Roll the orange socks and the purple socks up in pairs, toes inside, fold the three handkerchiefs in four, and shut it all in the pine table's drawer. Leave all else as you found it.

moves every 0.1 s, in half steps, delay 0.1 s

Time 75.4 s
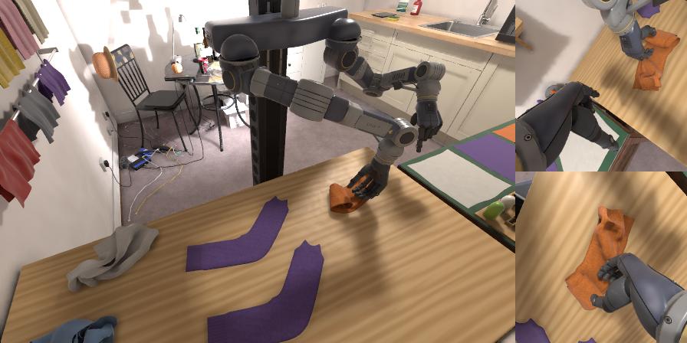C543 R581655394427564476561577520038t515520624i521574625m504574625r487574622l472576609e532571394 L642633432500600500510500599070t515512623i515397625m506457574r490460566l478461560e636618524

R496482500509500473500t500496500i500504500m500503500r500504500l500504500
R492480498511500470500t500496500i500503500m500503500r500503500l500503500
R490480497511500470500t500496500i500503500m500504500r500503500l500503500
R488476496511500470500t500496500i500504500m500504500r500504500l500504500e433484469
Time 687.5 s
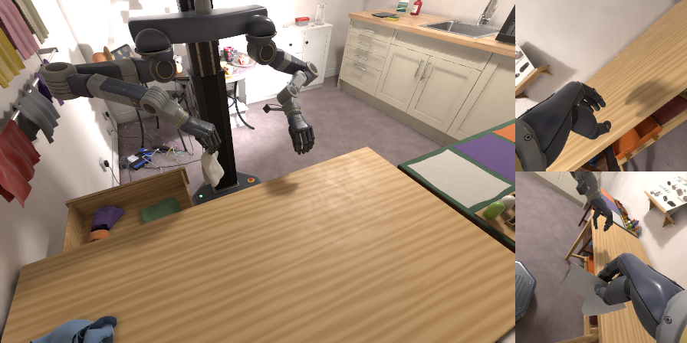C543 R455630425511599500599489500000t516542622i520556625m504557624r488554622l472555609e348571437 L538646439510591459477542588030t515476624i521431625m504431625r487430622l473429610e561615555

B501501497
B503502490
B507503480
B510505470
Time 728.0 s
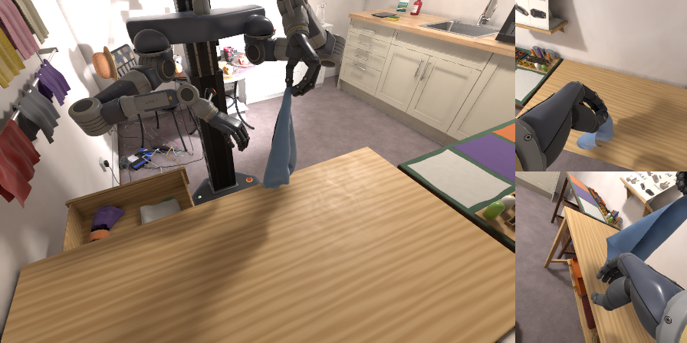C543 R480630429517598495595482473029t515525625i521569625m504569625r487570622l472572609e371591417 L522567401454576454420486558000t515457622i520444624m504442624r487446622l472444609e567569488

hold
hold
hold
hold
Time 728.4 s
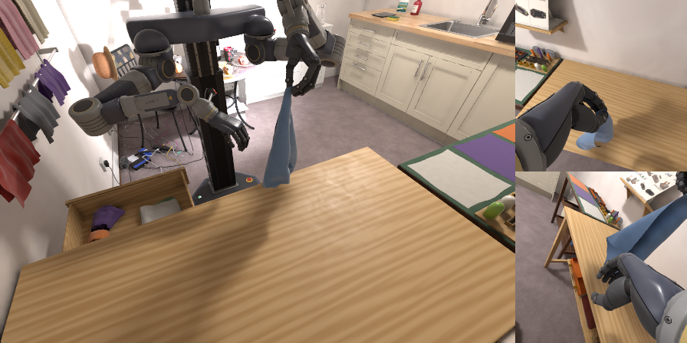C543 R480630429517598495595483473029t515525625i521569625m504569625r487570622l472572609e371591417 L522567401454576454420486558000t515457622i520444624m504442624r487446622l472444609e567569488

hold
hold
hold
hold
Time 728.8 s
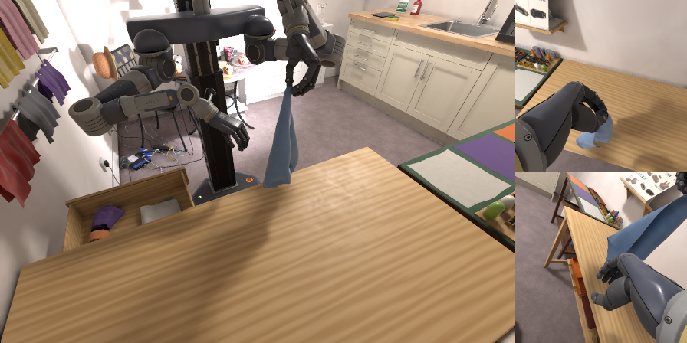C543 R480630429517598495595483473029t515525625i521569625m504569625r487570622l472572609e371591417 L522567401454576454420486558000t515457622i520444624m504442624r487446622l472444609e567569488

hold
hold
hold
hold
hold
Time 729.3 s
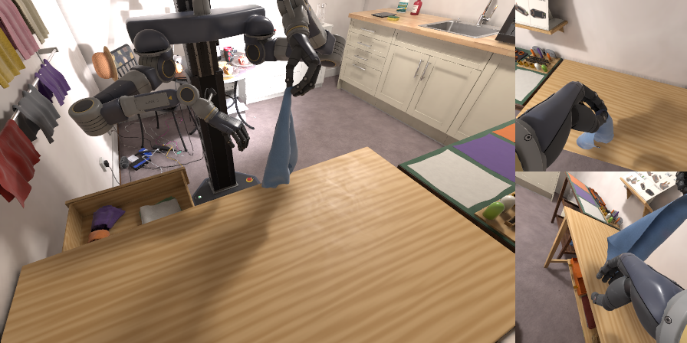C543 R480630429517598495595483473029t515525625i521569625m504569625r487570622l472572609e371591417 L522567401454576454420486558000t515457622i520444624m504442624r487446622l472444609e567569488

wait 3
R501494494506508496500
R503488488513516491500
R505484485516520490500
R504484482516520490500
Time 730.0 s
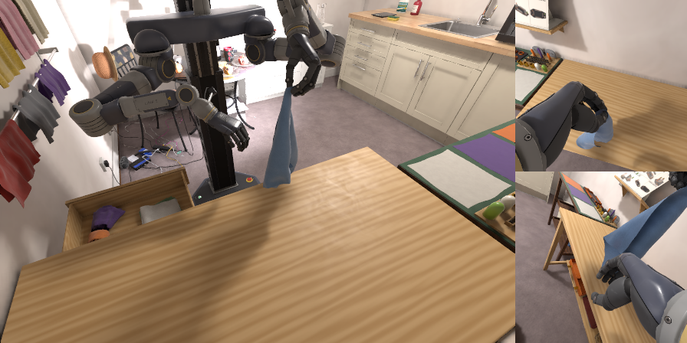C543 R480629428520598499592481467029t515525625i521569625m504569625r487570622l472572609e370593418 L522567401454576454420486558000t515457622i520444624m504442624r487446622l472444609e567569488

R505482480516520490500
R507482481516518490500
R507482481516518490500
R507482481516520490500
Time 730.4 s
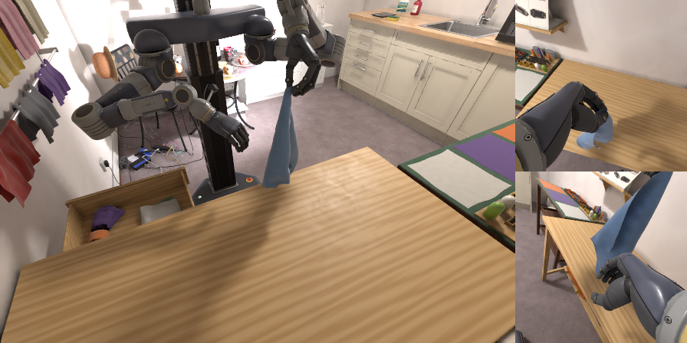C543 R482625424528596508585479451029t515525625i521569625m504569625r487570622l472572609e369597420 L522567401454576454420486558000t515457622i520444624m504442624r487446622l472444609e567569488

R508480479516520490500
R506482478516520490500e504506502
R505482480516520490500
R505484480515518492500
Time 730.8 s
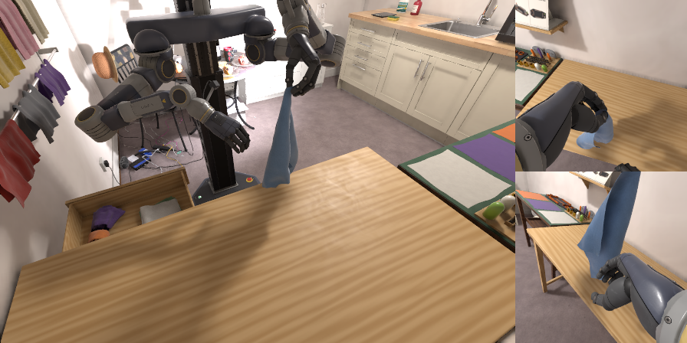C543 R484621419537592515575480437029t515525625i521569625m504569625r487570622l472572609e369599421 L522567401454576454420486558000t515457622i520444624m504442624r487446622l472444609e567569488

R507486481515518492500 L499498502
R506486483516520490500
R506488483514520489500
R505490485514518489500
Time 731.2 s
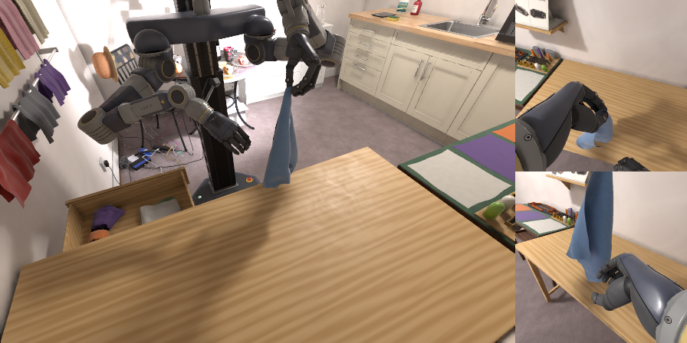C543 R486618415546587520563484424029t515525625i521569625m504569625r487570622l472572609e370602421 L522567401454576454420486558000t515457622i520444624m504442624r487446622l472444609e567569488

R508492488512516488500
R511494490509516486500t500501500r500499500l500499500
R517496493507514486500
R522496495505514485500t500502500i500499500m500499500
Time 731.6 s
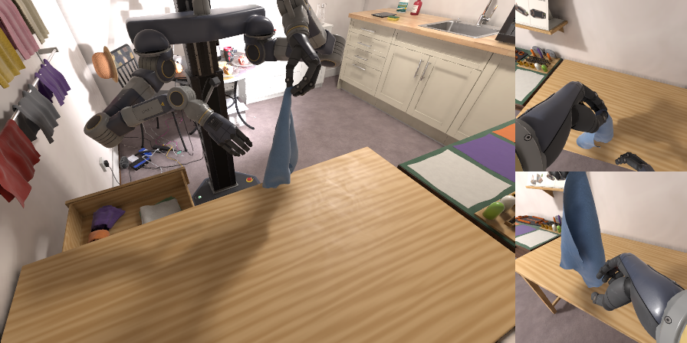C543 R488616411556580521551486415029t515525625i521569625m504569625r487570622l472572609e371608423 L522567401454576454420486558000t515457622i520444624m504442624r487446622l472444609e567569488

R525496499505514485500t500501500
R529496500505514485500t500501500r500499500l500499500
R530496501507514486500i500499500m500499500e531532506
R530496501508514484500t500501500r500499500l500499500e532532507
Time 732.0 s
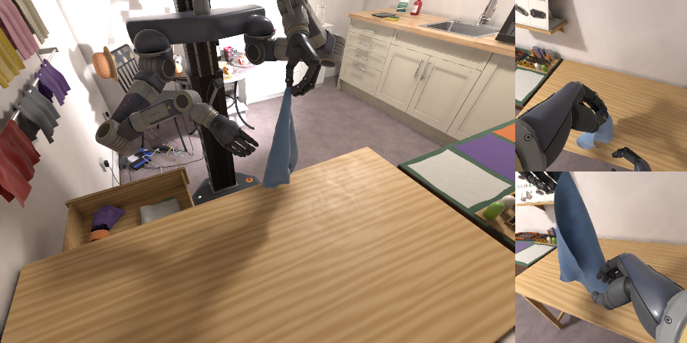C543 R494615410567572517540484410026t515526625i521568625m504568625r487569622l472571609e377616425 L522567401454576454420486558000t515457622i520444624m504442624r487446622l472444609e567569488

R529498500506516483500i500499500e532536513
R528498502505516485500r500499500l501499500
R525498503507514486500i500499500m500499500
R521498501507512486500
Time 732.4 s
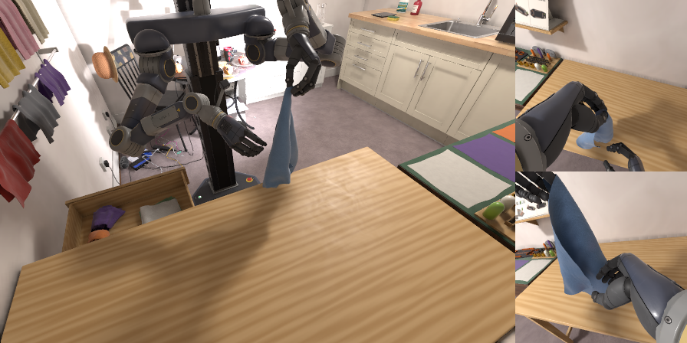C543 R501614410577563513528485405025t515527625i521567625m504567625r487568622l472570609e384623427 L522567401454576454420486558000t515457622i520444624m504442624r487446622l472444609e567569488

R513498502504508491500
hold
hold
hold
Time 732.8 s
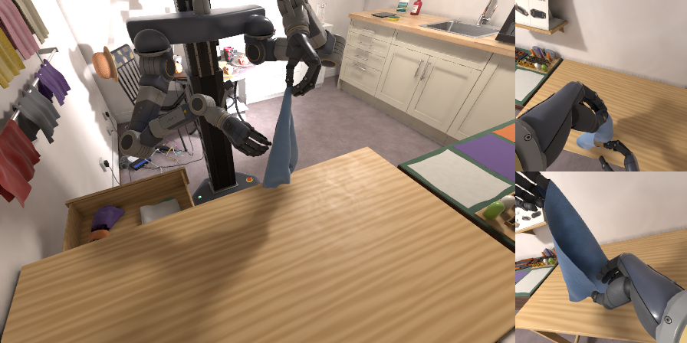C543 R504614410582557510521487403024t515527625i521566625m504566625r487567622l473569609e388627429 L522567401454576454420486558000t515457622i520444624m504442624r487446622l472444609e567569488

R503502499
R508504497
R511506496
R511508496
R511508501
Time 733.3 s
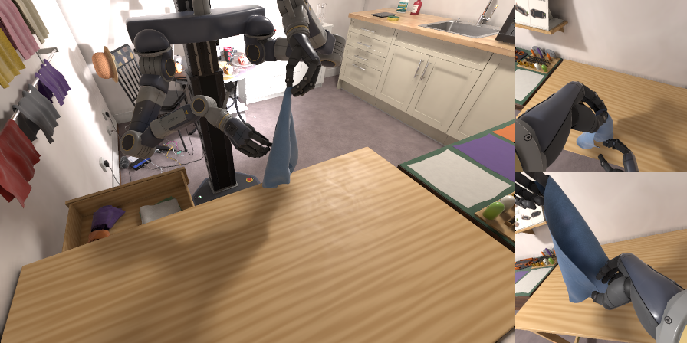C543 R506615409582557510521487403024t515527625i521566625m504566625r487567622l473569609e389628429 L522567401454576454420486558000t515457622i520444624m504442624r487446622l472444609e567569488

R512506503t500501500r500499500l500499500
R513506506
R514508507t500502500r500497500l500497500
R514508507t500501500i500499500m500499500r500499500l500499500
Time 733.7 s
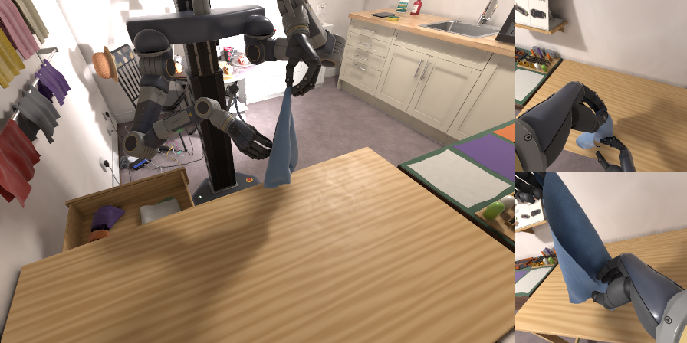C543 R509617409582557510521487403024t515528625i521566625m504566625r487566622l473569609e391628429 L522567401454576454420486558000t515457622i520444624m504442624r487446622l472444609e567569488

R514506507
R512506508r500501500l500501500
R510506507
hold
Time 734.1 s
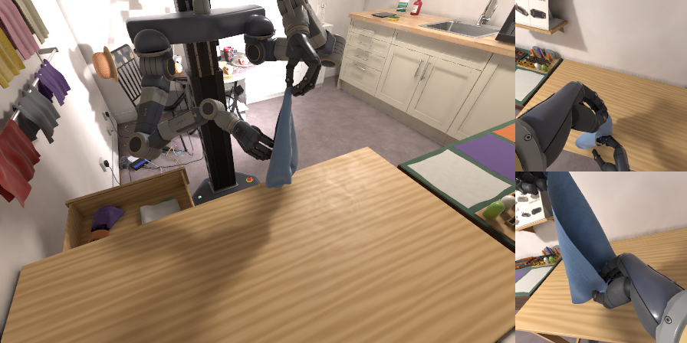C543 R512619410582557510521487403022t515529625i521565625m504566625r487565622l473568609e394630430 L522567401454576454420486558000t515457622i520444624m504442624r487446622l472444609e567569488

hold
hold
hold
hold
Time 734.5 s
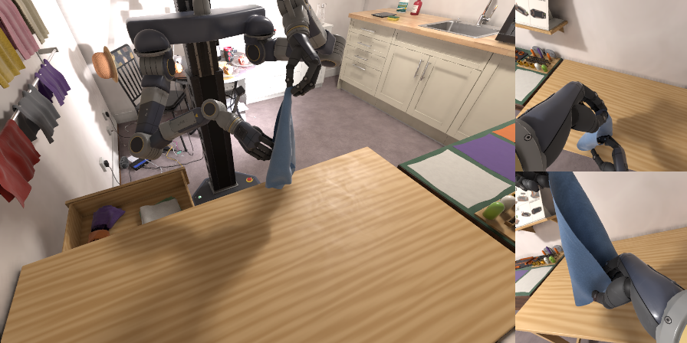C543 R513619410582557510521487403022t515529625i521565625m504565625r487566622l473568609e395630430 L522567401454576454420486558000t515457622i520444624m504442624r487446622l472444609e567569488

hold
hold
hold
hold
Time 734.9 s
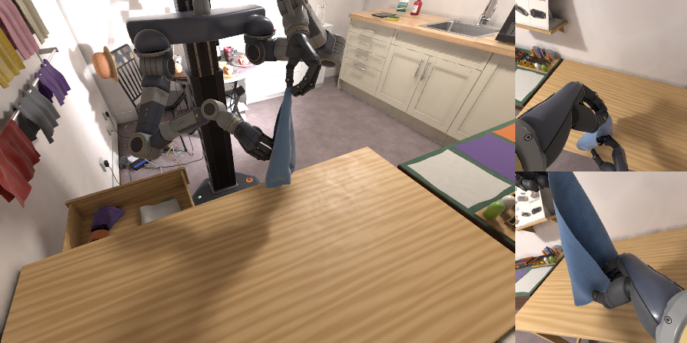C543 R513619410582557510521487403022t515529625i521565625m504565625r487566622l473568609e395630430 L522567401454576454420486558000t515457622i520444624m504442624r487446622l472444609e567569488

hold
hold
hold
hold
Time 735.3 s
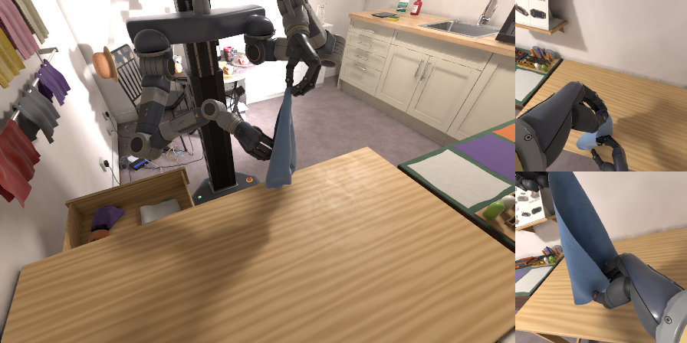C543 R513619410582557510521487403022t515529625i521565625m504565625r487566622l473568609e395630430 L522567401454576454420486558000t515457622i520444624m504442624r487446622l472444609e567569488

hold
hold
hold
hold
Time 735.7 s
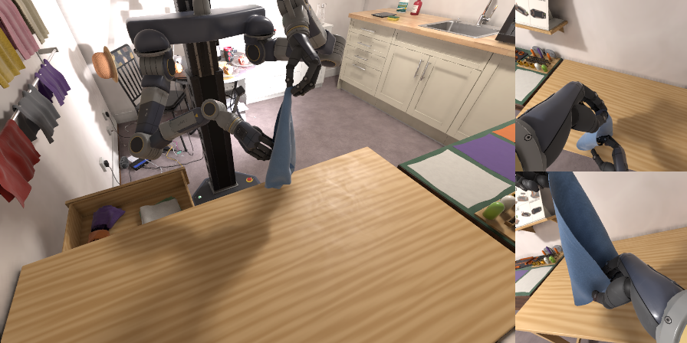C543 R513619410582557510521487403022t515529625i521565625m504565625r487566622l473568609e395630430 L522567401454576454420486558000t515457622i520444624m504442624r487446622l472444609e567569488

hold
Rt500501500i500499500m500499500r500499500l500499500
Rt500504499r500494500l500494500
Rt500508498i500496499m500498499
Rt500502500i500499500m500499500l500495500
R497498501t500503499i500498499
Rt500506498i500497499m500498499r500499500e496494494
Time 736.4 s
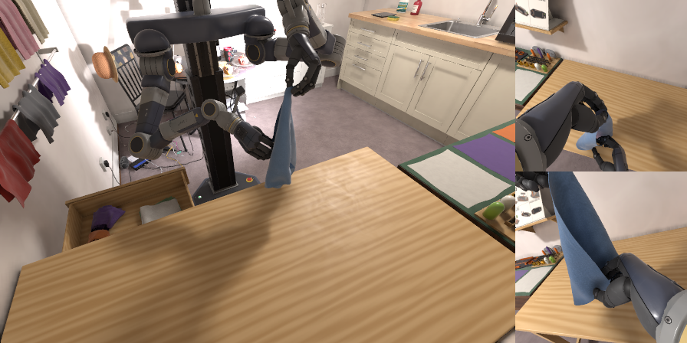C543 R513619410582557510521487403015t515533624i521563625m504564625r487560622l473562609e395630430 L522567401454576454420486558000t515457622i520444624m504442624r487446622l472444609e567569488

Rt500499500i500501500m500499500r500499500l500499500
Rt500502500i500499500m500499500
Rt500504499i500498500m500499500
Rt501507498i500496499m500498499
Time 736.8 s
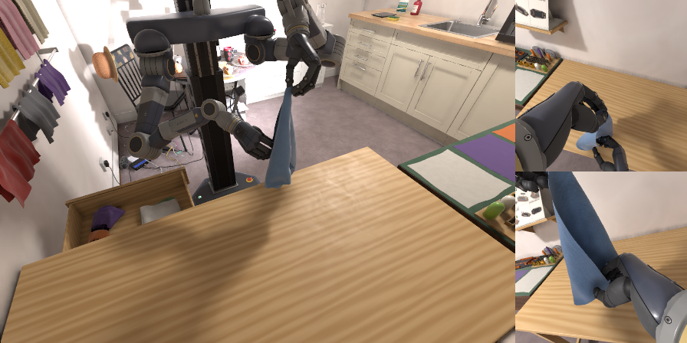C543 R513619410582557510521487403011t515536623i521562624m504563625r487559622l472561609e395629429 L522567401454576454420486558000t515457622i520444624m504442624r487446622l472444609e567569488

R498498499t501506498i500496499r500499500
Rl500499500
R496498500m500499500
Rr500499500
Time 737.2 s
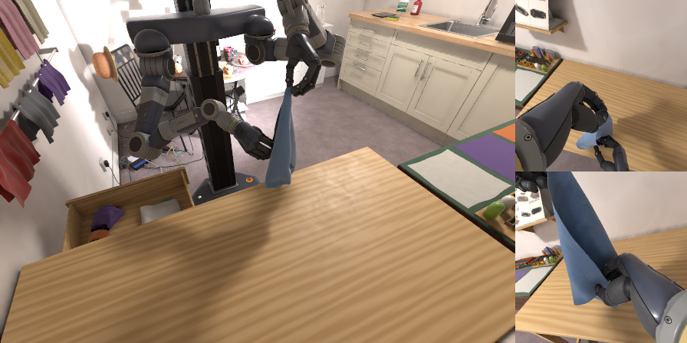C543 R513619410582557510521487403002t516542621i521557623m504561624r487558622l472560609e395629429 L522567401454576454420486558000t515457622i520444624m504442624r487446622l472444609e567569488

Rt500501500
Rm500499500
Ri500499500l500499500
R498498499t500501500r500499500
Rm500499500
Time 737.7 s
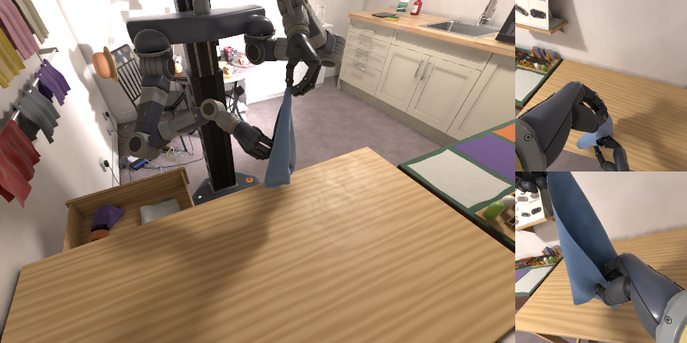C543 R512619410582557510521487403001t516543621i521557624m504560624r487557622l472559609e394629429 L522567401454576454420486558000t515457622i520444624m504442624r487446622l472444609e567569488

Rt500502500
Ri500498500
Rm500499500r500499500l500499500
hold
Rt500503499i500497499m500498500r500498500l500498500
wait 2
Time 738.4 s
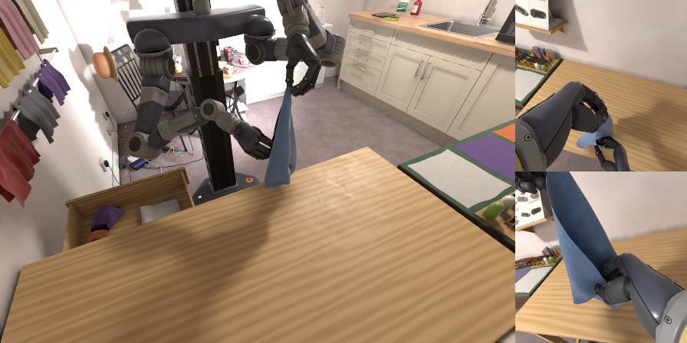C543 R512619410582557510521487403000t516543622i521557624m504558624r487555622l472557609e394629429 L522567401454576454420486558000t515457622i520444624m504442624r487446622l472444609e567569488

Rt500504499
hold
Ri499497499
Ri499496499
R494498504497500501500m500498500l500499500 L499500506499502497500
R483494503495498506500r500499500 L500502513500506491500
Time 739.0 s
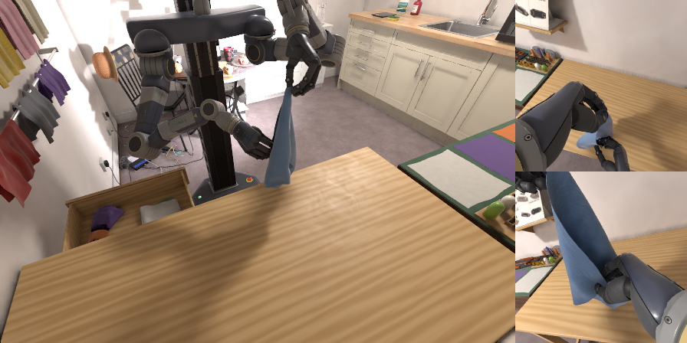C543 R512619410582557510521487403000t516543622i521557624m504558625r488554622l472557609e394629429 L522567401454576454420486558000t515457622i520444624m504442624r487446622l472444609e567569488

R474490503494496513500 L501502521500510487500
R470488503493496514500t500505499 L500502524501512483500
R468488502494496513500i500495499 L501504525501514483500
R466490501494496513500l500499500e475472483 L502506528501514485500
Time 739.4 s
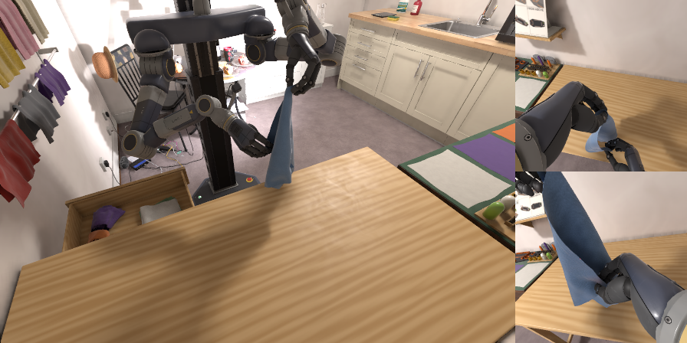C543 R507617410577563509524484404000t516543622i521557625m504557625r488554622l472556609e391626427 L522568405458580457423493563000t515457622i520444624m504442624r487446622l472444609e568569490

R463488502491496514500t500505498m500498499r500499500 L502504528501512485500
R462486502491496514500t500506498i500494498m500497499r500498500l500498500 L504504529501512485500
R462486502493496514500 L501506529501514483500
R463486502494496513500 L501506529501514483500
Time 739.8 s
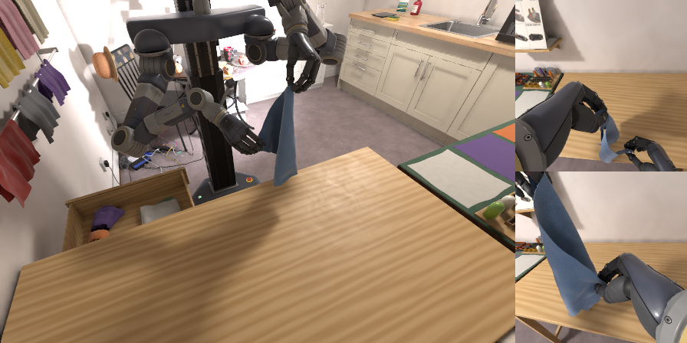C543 R499615410570571507529482406000t516543623i521557625m504557625r487553622l472555609e386620424 L523569410464585462429502571000t515457622i520444624m504442624r487446622l472444609e570570494

R465486503494496513500 L501506531501512485500
R464486505493496514500e477466487 L501508531502512486500
R466484506491496514500e477464487 L500508529502514486500
R469484505492496512500 L500508529501514485500
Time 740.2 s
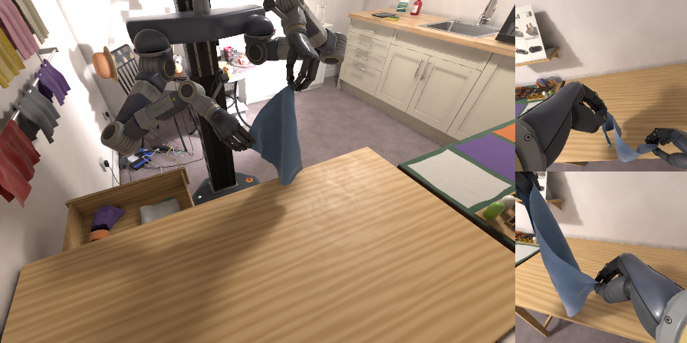C543 R491613410562578506533480408000t516543623i521557625m504556625r488552622l472553609e381614422 L524571417471589466437509577000t515457622i520444624m504442624r487446622l472444609e572571499

R472484507494496513500 L497510530501512485500
R476480508493498514500 L497512530501510485500
R478478509490498515500 L495516529502508487500e505502518
R477476511490498515500 L495518529501508489500e506506520
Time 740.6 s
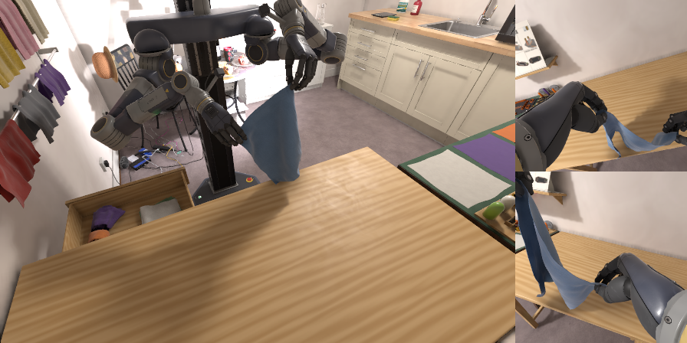C543 R485609411554584503538479410000t516543623i521557625m504556625r488552622l472553609e378607419 L524574423478592468446515583000t515457622i520444624m504442624r487446622l472444609e574572503

R476476513490500515500 L495522529501508489500e504508520
R478474514491500514500 L495524529501508489500e504512520
R481470513491498514500 L492524530502508487500e505510518
R479470512490498515500 L492526530502508487500e504510520
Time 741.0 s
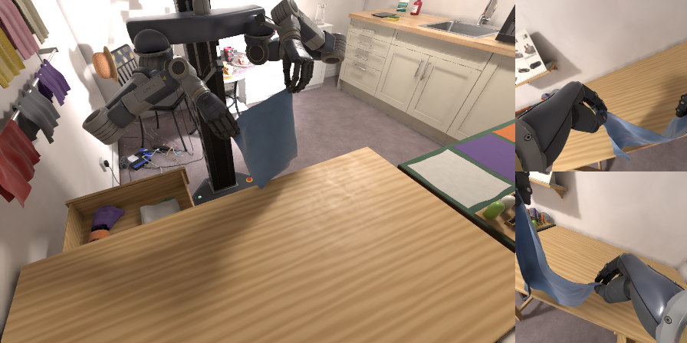C543 R479604414544590497541477412000t516543623i521557625m504556625r488552622l472553609e378598415 L524579429484594470452519586000t515457622i520444624m504442624r487446622l472444609e575574508

R479470512489498515500 L492528530501508489500
R481470513491498514500 L493528528501508489500
R482470514491500514500 L492526527502508487500
R483474512490500515500 L492526525502508487500
